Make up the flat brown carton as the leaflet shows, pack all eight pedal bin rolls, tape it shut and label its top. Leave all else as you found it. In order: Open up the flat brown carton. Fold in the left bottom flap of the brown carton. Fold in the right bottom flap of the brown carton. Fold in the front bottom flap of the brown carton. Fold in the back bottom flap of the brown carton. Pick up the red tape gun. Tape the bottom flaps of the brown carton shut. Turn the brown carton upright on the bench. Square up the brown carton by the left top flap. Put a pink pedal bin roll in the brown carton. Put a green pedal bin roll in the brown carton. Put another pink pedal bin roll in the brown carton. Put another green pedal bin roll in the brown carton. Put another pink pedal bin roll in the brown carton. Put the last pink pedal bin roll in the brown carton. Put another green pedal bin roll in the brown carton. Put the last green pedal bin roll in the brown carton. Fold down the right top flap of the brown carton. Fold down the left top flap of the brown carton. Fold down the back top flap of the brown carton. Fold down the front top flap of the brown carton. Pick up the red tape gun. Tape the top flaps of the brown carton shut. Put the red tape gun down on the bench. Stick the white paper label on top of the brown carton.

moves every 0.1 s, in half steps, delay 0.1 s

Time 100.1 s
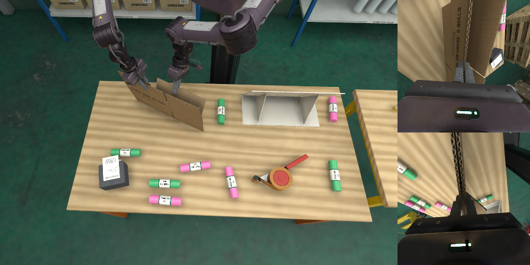C566 R439723408534594491546492588012e402640485 L471723400479588458455453424003e529622384

R503498500501500501538
hold
R503498503500500500500
R503498503
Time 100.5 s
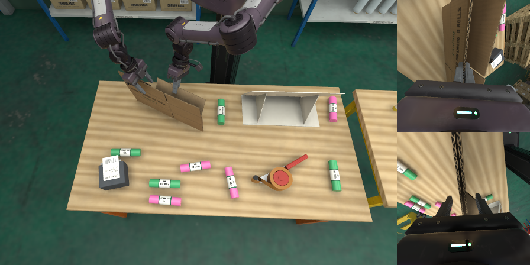C566 R439723408533594492546491588056e402640484 L471723400479588458455453424003e528623384

hold
R503484500494500503500
R501458499486500509500
R499438499479502513500
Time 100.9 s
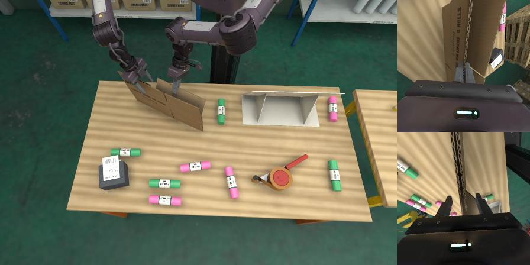C566 R439721408532594489547495588056e402640485 L471723400479588458455453424003e528623384

R499434499475504514500
R497448508477516511500
R494472525486540503500
R494492540493558496500
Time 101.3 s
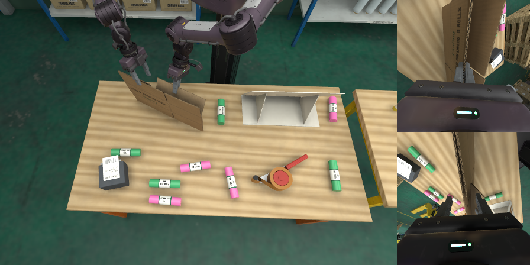C566 R438709409521593470555514582056e398636496 L471723401479588458455453424003e528623384

R493500547499568493500
R493502550500572492500
R492502551497572492500e500496548
R492504551497572492500
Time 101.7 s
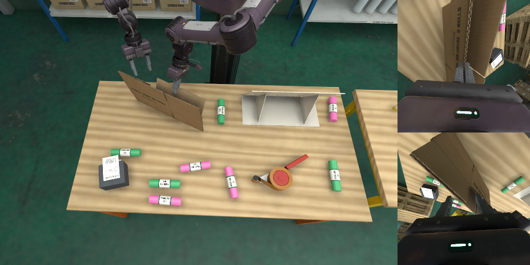C566 R435709419507592460590511543056e397637511 L471723401479588458455453424003e529623384

R492504551499574490500
R492510548499572490524 L503494503
R494522540499568493500 L503486506501502501500
R497540528499562493500 L506480508503502503500
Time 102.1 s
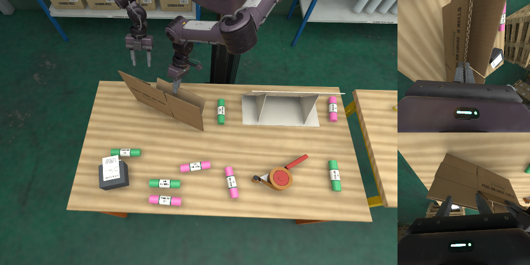C566 R433711430491591459599505488056e397637519 L471722401479588458455453424003e529622384

R499556513499558493500 L506480508
R500548506500544494500 L506480508500500503500
R503522503500520497500 L504480510501502504500e504482499
Re500498494 L504484507e506486500
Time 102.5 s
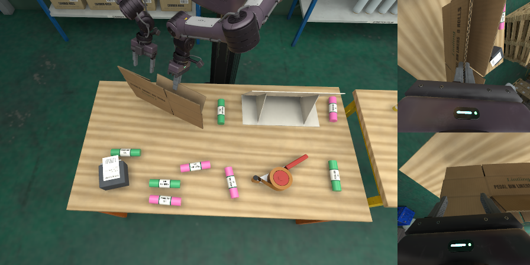C566 R432721433481591464588500453080e398643515 L472718403477588459455453424003e530620383

hold
hold
hold
hold
hold
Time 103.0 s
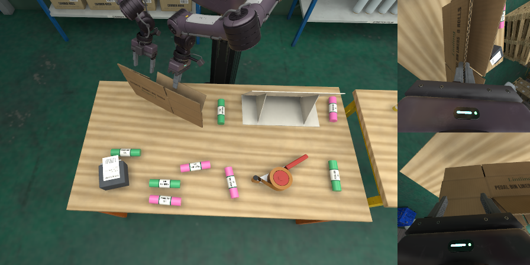C566 R432721433480591464588500452080e398643514 L472717403476588460455453424003e530618383

R493500482 L510500504492500506500
R483500463 L514502506484500510500e476498513
R481500456 L511502503489500509500e477494511
R480500458500498500500 L504498501496500504500e493494504
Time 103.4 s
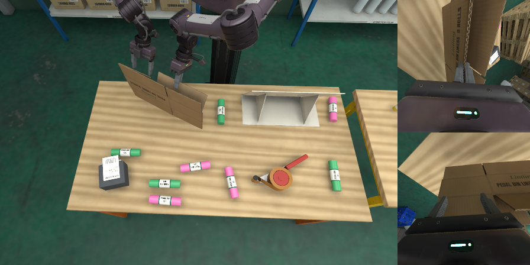C566 R430721429480591464588500453080e398644512 L473717404473585455457447427003e528618385

R480500472499488501500 L500498506496504501500e487496507
R482498487496476501500 L497500508493508504500e479492513
R480498494496468501500 L494502514489512509500e477498514
R477496492496462501500 L492500517487514510500e479504513
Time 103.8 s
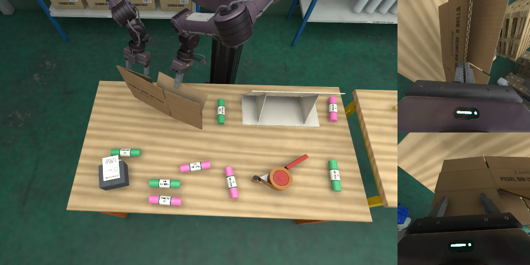C566 R425722422484591462592500461080e398643512 L473718404470582451457443430003e524617387

R477496486496456501500 L489502517487516510500
R480498483496454501500 L486504514487518510500
R483498480494452500500 L489504511487518510500
R486498480496452499500 L489502514490518510500e494514500
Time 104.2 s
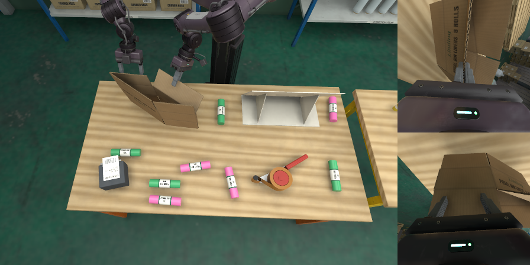C566 R419722420496590456600500492080e397640519 L469719407459574447455433441003e519619391

R491498483497452500500 L487502516492518509500e500512497
R496498484496452501500 L486500514492518509500e496500501
R497498486494454500500 L486500514494518509500e494482506
R500498489496456499500 L484498513496518507500e494472506
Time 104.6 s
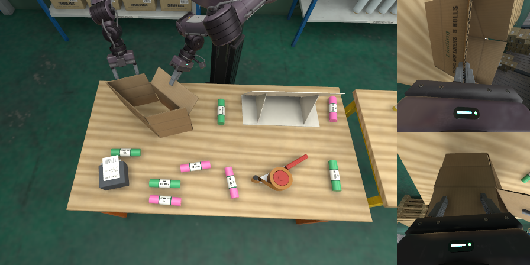C566 R416722415513588455596500529080e397639518 L466720409449568447453426452003e517622392

R508498491497460497500 L487496513501518501500
R517498494497464497500 L496494510504518496500
R531500497499470499500 L510492507507516493500
R545498500499476501500 L523490506508516489500
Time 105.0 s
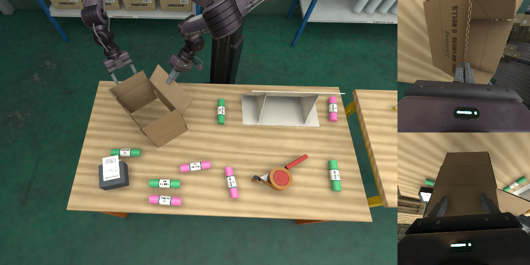C566 R417722413529587459582500557080e397639513 L463720411443568454447427457003e517614393

R557498505499482501500e500498483 L534490506508516489500e537450486
R561498513500490500500 L541492507508516489500e552468473
R561498521500500500500 L545492508508518489500e559480469
R559500528500510500500 L545492508507518490500e566484467
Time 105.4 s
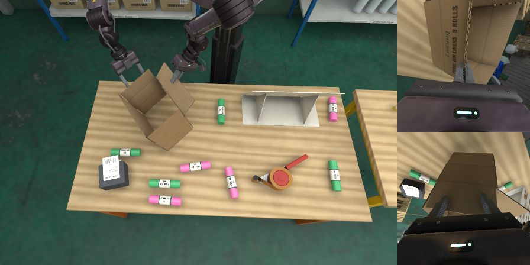C566 R428722414534587463574500568080e397639511 L469718412446576465436436458003e525605389

R554498534500520500500 L547494510506518491500e566490470
R551498539500526500500 L545496511504518490500e564498473
R547500541500528500500 L541498510506516489500e559504477
R545502539500528500500 L535504507506514489500e554512480
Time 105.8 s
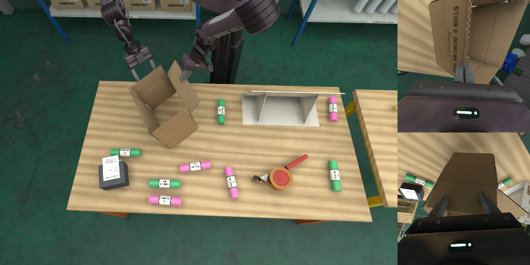C566 R439722421528587459582500557080e397639518 L479717413449582476426443464003e539602382

R538504532500524500500 L525512506507512487500e542520483
R533506524500518500500 L517518503507508484500e528528486
R527508515500512500500 L507522501507504482500e510534490
R521508507500506500500 L499524499508502480500e497532494
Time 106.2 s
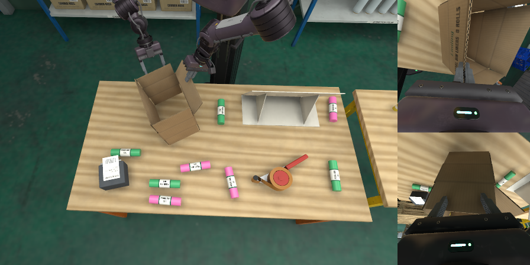C566 R448723429520587454591501541080e398640523 L485720414457589484417454468003e548606379

R517508500500504500500 L494522500507502482500e489528497
R516508493499504499500 L494516500507502484500e486522500
R514506483499504499500 L494510500507502484500e483510503
R514508477499504499500 L496504501507502484500
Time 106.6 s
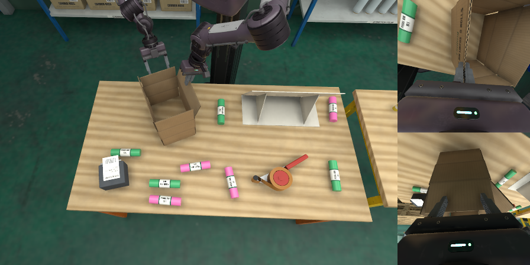C566 R451725429518587453593500537080e398642522 L484725413469595489412467467003e546612378

R513512470496504499500 L497502503506502483500
R511518466493502499500 L496502501507502482500
R513524467493500499500 L496504501507502484500
R510528473493502499500 L497504503504502487500
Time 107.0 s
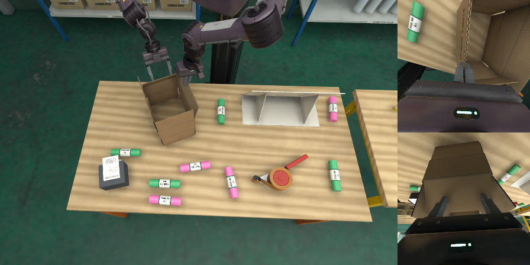C566 R454727423519585451594500535080e399646517 L482724413481598493408480465003e542612379

R507528479492502497500
R506526486493500499500
R503526492493500499500
R501526496493500499500
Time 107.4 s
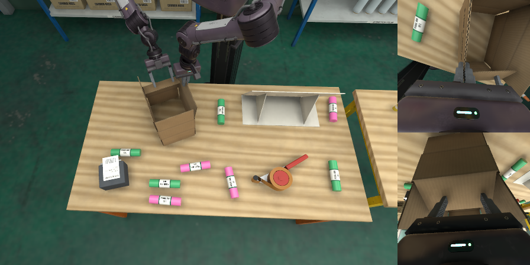C566 R456733419521582446594499535081e400650515 L482724412486599495408485465003e539611380

R499526499494500500500
R499522501
R497516503499500501500
hold
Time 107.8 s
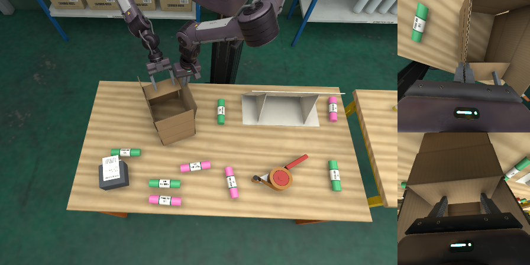C566 R456737417522579442594500535080e401652516 L482724412485599495408484465003e539611380

hold
hold
R500504500501496501500 L503506506501502496540
R501504499501494501500 L504500504501502496540
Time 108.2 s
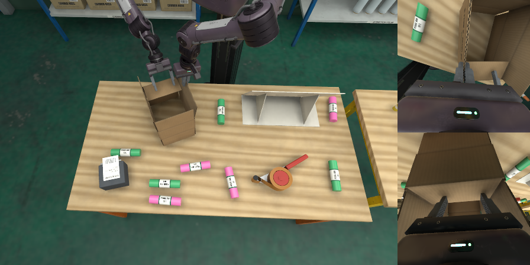C566 R456738417522578441594500535080e401652516 L482724412485599495408484465003e539611380

L509470506501502499540
R501502499 L511434503500496500540
R504502501501498501500 L507428484504468501540e531460500
L501444465508436503540e540474494
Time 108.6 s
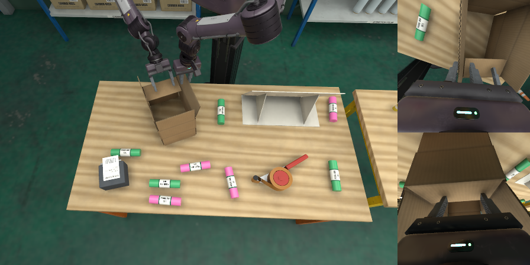C566 R456738417523578442593500537080e401653515 L482717413486599495408486464034e542607380

L494462449510422504540
L488474438511420506540
L487484434510420507533
L487490434510420507500e521514493
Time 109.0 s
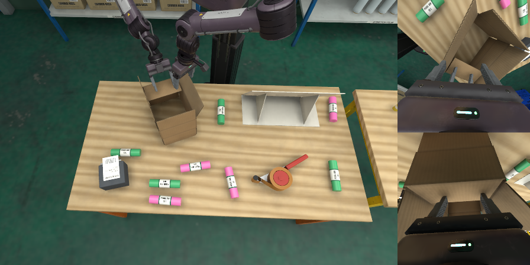C566 R457738417523579443593500537080e401653515 L481708402486599495441488420092e551605378

L488496432511420506500e514516494
L488502432511420506500e513522493
L490510436513420507500e506528494
L490520442510426507500e503530494
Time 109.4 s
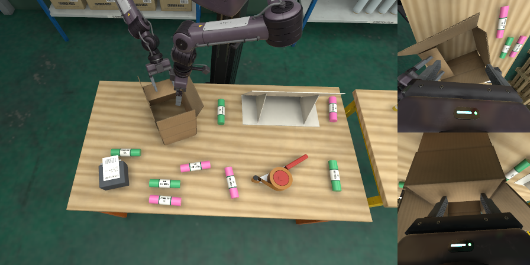C566 R457738417523579443593500537080e401653515 L477707387485599494500494400110e555609377

L493546467507452504500e490538496
L496564496501480501500e483540497
L492550525e473528501
L486524542
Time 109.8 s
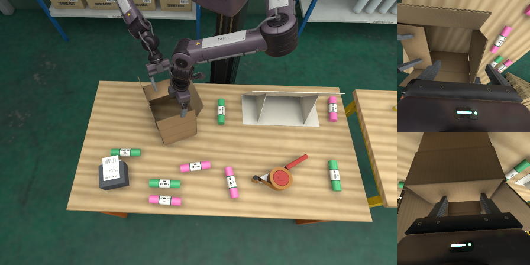C566 R457738417523579443593500537080e401652515 L475717379484599494537500407110e554617376

L483516548
L483520548
L483526548
L485530547
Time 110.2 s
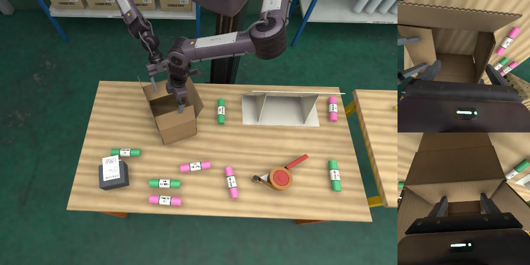C566 R457738417523579443593500537080e401653515 L472722388484598493538499407110e547620377

L486536542
L487542535
L490546527
R501496504500500500460 L494550520e480528509
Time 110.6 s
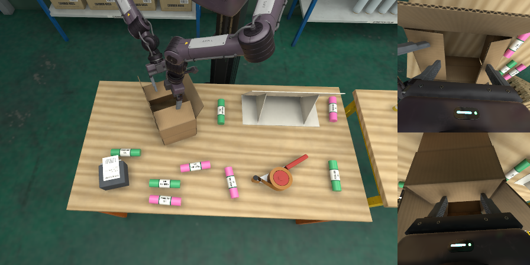C566 R457738417523579443593500537080e401653515 L468729397484598492537499407110e540626379

R496466516500500500460 L499552513e487530507
R489430531501498501460 L500548506e490530507
R487404541503488503460 L504532504e497518503
R486396540503476503460
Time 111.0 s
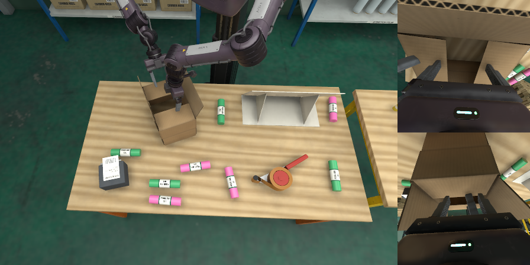C566 R455730420523579443593500537060e400648519 L467740400484598493537499407110e537632381

R472408506506470503468
R457430466506466503500
R447462428506466503500e488488426
R446486404503466503500e493494397
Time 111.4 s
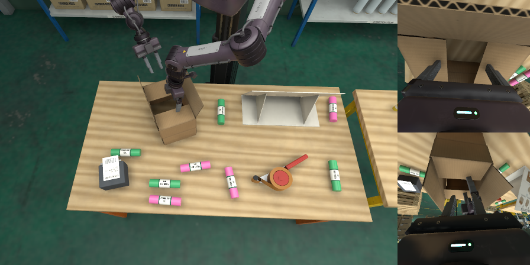C566 R449711422532581451583501556031e397638522 L467741400484598493537499407110e537633381

R447494397501466501500
R447496400501466501500
R453500405501468501500
R459504411500472500500e532478374
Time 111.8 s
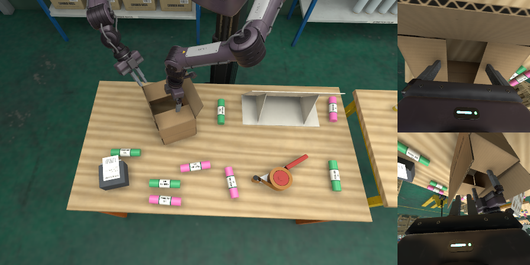C566 R436709400543582463565500576014e397637499 L467741400484598493537500407110e537633381

R483520427500478500500
R514542446499484501500
R535542476499492501500
R541522504
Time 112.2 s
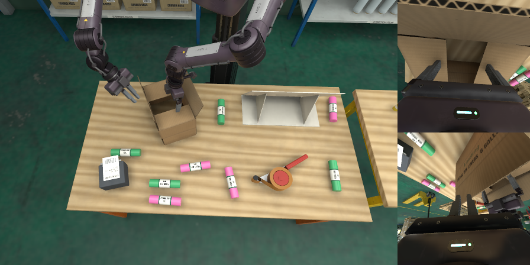C566 R432714383550582472549500587014e405635475 L467741400484598493537500407110e537633381

R544510518
R541510521
R541518518
R541526518 L501502499
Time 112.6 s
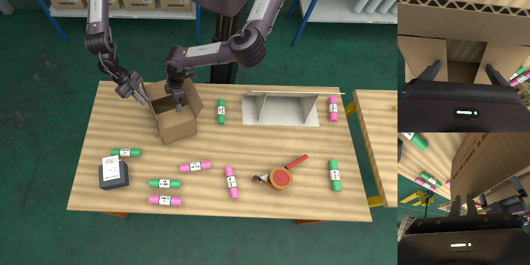C566 R441717384550582471549501587014e405638477 L467741400484598493537500407110e537633381

R538534518
R534542517503500500500
R530546515
R527544513
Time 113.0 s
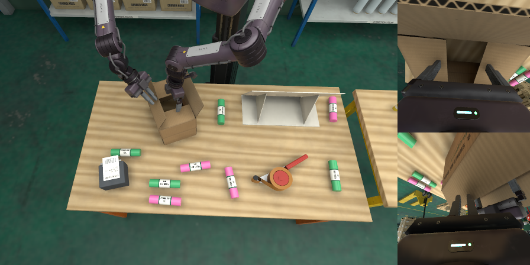C566 R449722388550582472549500587014e405642478 L467741400484598493537500407110e537633381

R517534508 L510476501
L520440506500500500460
R504520504 L528410508e534448483
R507534507 L531394511500500503500e540436486
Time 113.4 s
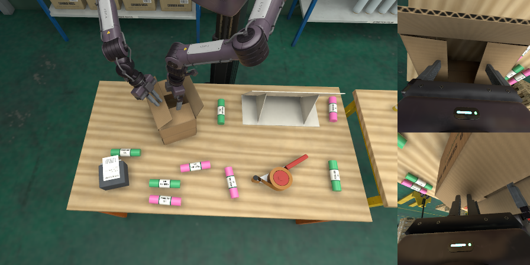C566 R453728389551582472549499587014e406645478 L469735401484598493537500407110e539629379

R506546506 L544400518499500504500e549442487
R500550503 L561414524499500504500e562454488
R497538503 L581444532499500504500e572470490
L596476539499500504500e579488491
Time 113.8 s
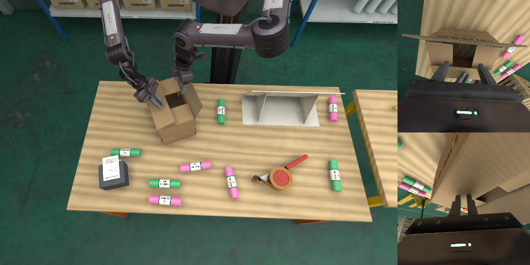C566 R454736389551582472548499587014e408649477 L479714405481598493537500407070e551617376

L593516539499500504500e565514494
L574550531497500506500e549534496
L540572517
L504580504499500501500
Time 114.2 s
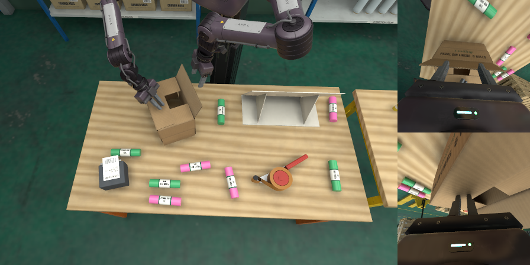C566 R454737389551582472548500587014e408649477 L498716412477597491537500407070e565619375

L479546493
L462496487
L452470483
R497506503 L450468482
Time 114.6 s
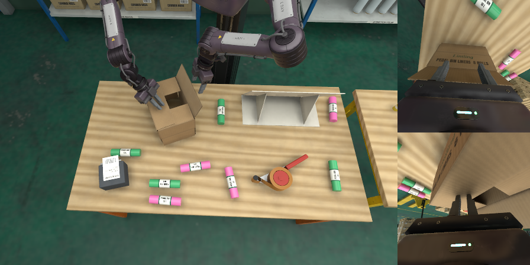C566 R454737389551582472548500587014e408649477 L494725411476597490537500407070e563625375

L446480480497500508500e477488500
L441494478494500517500e486498497
L442510476492500523500
L443522478489502528500
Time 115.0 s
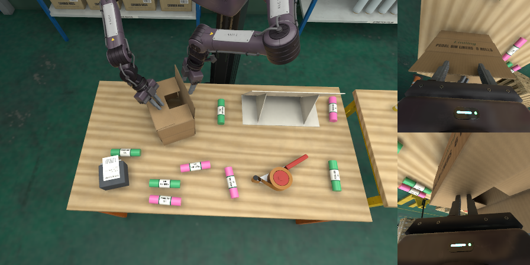C566 R454737389550582472549500587014e408649477 L482722406471595489538501407070e558623375

L450534482486502531500
L459542485486500531500
L472552489492500523500e501538504
L484558493e484532507
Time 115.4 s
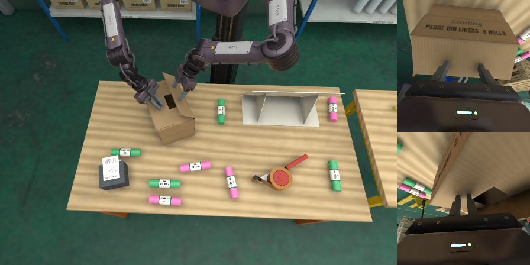C566 R454737389550582472549500587014e408649477 L471728402450584480537500407070e560632375

L494548497500500503500
hold
L506510503
hold
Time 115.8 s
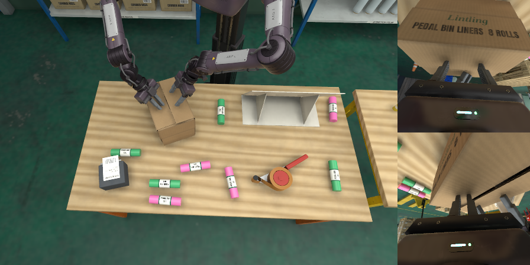C566 R454737389551582472549500587014e409649477 L468736400446581478537500407070e558636376

hold
R496486501 L510482504
R492458500 L514450506
R486428497 L517418508e524454493
R487406499499500501500 L520392508e531440491
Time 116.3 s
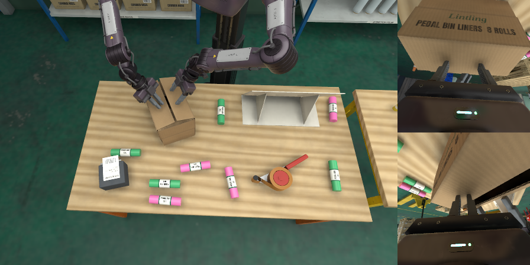C566 R453733389550582472549500587014e407647478 L469731401446581478537500407070e561634376

R493392493480500492500 L547408490501502499500e568444497
R496390490456498482500 L583448464500504500500e617460510
R500400492448498479500e472502585 L603482450e646484526
R504414493450500482500e482506572 L609504445500504500500e659512550
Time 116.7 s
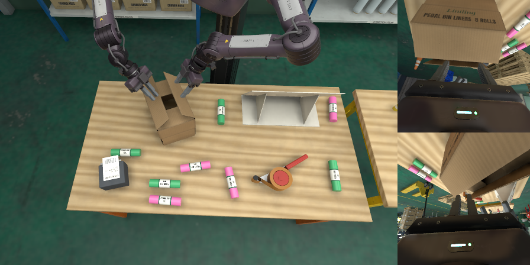C566 R451711387555573460549511587014e401642488 L479713397446581479536500407070e577623376

R504444496467502487500 L607518440e647528565
R501482499 L607526440499504501500e630526579
L606526436e606506577
L604526437499502501500
